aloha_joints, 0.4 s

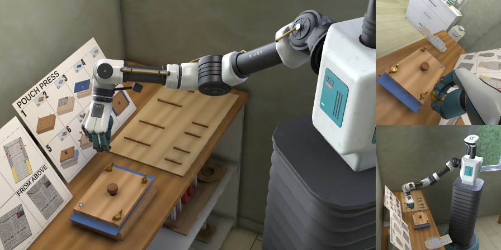R joints 34 38 60 66 -87 -69, 499 -458 923, -2 1 -100, 61 80 -1, 7, tips 15 34 124, 24 56 125, 6 55 125, -10 43 56, -22 42 51. Torso joints 442. Base. Camera 702 773 2001, -27 -72 -63, -93 36 -1
[0.585, 0.670, 1.046, 1.155, -1.510, -1.207, 0.07, 0.015, 0.034, 0.124, 0.024, 0.056, 0.125, 0.006, 0.055, 0.125, -0.010, 0.043, 0.056, -0.022, 0.042, 0.051, 0.442, 0.000, 0.000, 0.000]

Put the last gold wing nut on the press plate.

[0.568, 0.676, 1.078, 1.162, -1.510, -1.189, 0.00, 0.015, 0.046, 0.120, 0.022, 0.049, 0.122, 0.006, 0.050, 0.122, -0.010, 0.043, 0.056, -0.021, 0.042, 0.051, 0.442, 0.014, -0.014, 0.069]
